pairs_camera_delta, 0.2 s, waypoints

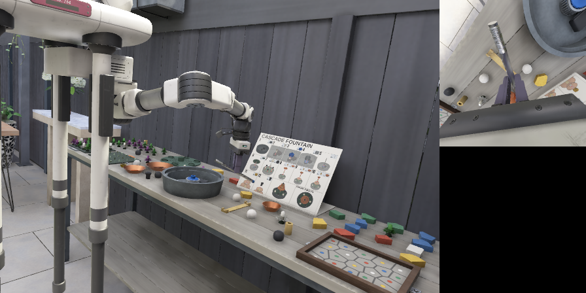R 65 91 1231, -13 98 18, -26 -20 94, 11. Base. Camera 446, 11 -98 -17

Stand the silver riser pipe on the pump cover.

position x=-17 y=-23 z=+16 rotation rx=-3.0 ry=+9.9 rz=+12.6 grip=-10 | base forward=+0 left=+0 turn_left=+0.0
